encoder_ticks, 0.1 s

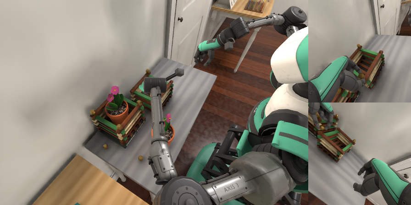R joints 129 67 -99 134 79 -73 57, 444 -150 1004, 0 0 -100, 97 23 0, 15, tips 15 26 124, 15 68 126, 6 43 74, -10 40 66, -22 39 60. L joints 125 62 -108 114 97 -50 30, 517 133 966, -11 -21 -97, -89 45 1, 7, tips 15 -31 124, 16 -61 125, 6 -45 62, -10 -43 55, -22 -42 51. Torso joints 188. Base. Camera 242 513 1514, 37 -49 -79, -80 -60 0
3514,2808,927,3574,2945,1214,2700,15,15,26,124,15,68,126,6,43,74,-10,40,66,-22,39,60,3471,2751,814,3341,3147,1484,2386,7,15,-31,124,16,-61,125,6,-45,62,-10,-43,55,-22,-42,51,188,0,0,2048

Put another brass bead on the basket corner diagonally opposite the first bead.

3515,2808,927,3575,2945,1213,2701,15,16,26,124,15,68,126,6,43,74,-10,40,65,-21,39,60,3487,2730,794,3333,3147,1471,2394,0,17,-48,118,18,-46,120,6,-45,63,-10,-44,55,-22,-42,51,188,0,0,2048
